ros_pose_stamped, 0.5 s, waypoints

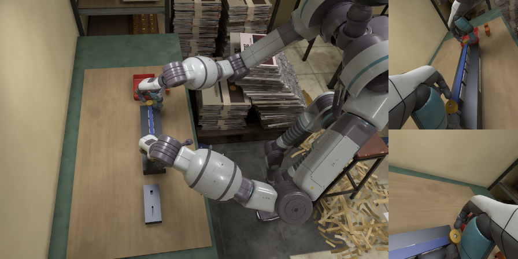R 761 -139 84, 1 1 -100, 74 -67 0, 24, tips 24 28 137, 24 90 141, 9 54 89. L 770 150 82, 1 -1 -100, -51 86 -1, 20, tips 24 -30 134, 25 -87 134, 9 -54 92. Camera 774 794 1126, -14 -59 -80, -99 16 6
right_pose: {position: {x: 0.7609, y: -0.1390, z: 0.0842}, orientation: {x: -0.915, y: -0.405, z: -0.006, w: 0.004}}
right_gripper: {position: 0.0235}
right_thumb: {thumb_x: 0.0236, thumb_y: 0.0279, thumb_z: 0.1371}
right_index: {index_x: 0.0243, index_y: 0.0897, index_z: 0.1411}
right_middle: {middle_x: 0.0086, middle_y: 0.0539, middle_z: 0.0894}
left_pose: {position: {x: 0.7704, y: 0.1498, z: 0.0823}, orientation: {x: -0.265, y: 0.964, z: -0.004, w: 0.003}}
left_gripper: {position: 0.0200}
left_thumb: {thumb_x: 0.0243, thumb_y: -0.0302, thumb_z: 0.1336}
left_index: {index_x: 0.0254, index_y: -0.0872, index_z: 0.1339}
left_middle: {middle_x: 0.0087, middle_y: -0.0540, middle_z: 0.0917}

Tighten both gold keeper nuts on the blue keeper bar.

right_pose: {position: {x: 0.7607, y: -0.1382, z: 0.0850}, orientation: {x: -0.914, y: -0.405, z: -0.006, w: 0.004}}
right_gripper: {position: 0.0836}
right_thumb: {thumb_x: 0.0214, thumb_y: -0.0131, thumb_z: 0.1526}
right_index: {index_x: 0.0218, index_y: 0.1294, index_z: 0.1528}
right_middle: {middle_x: 0.0086, middle_y: 0.0539, middle_z: 0.0925}
left_pose: {position: {x: 0.7703, y: 0.1507, z: 0.0827}, orientation: {x: -0.266, y: 0.964, z: -0.004, w: 0.003}}
left_gripper: {position: 0.0197}
left_thumb: {thumb_x: 0.0244, thumb_y: -0.0299, thumb_z: 0.1331}
left_index: {index_x: 0.0254, index_y: -0.0867, index_z: 0.1349}
left_middle: {middle_x: 0.0088, middle_y: -0.0542, middle_z: 0.0926}
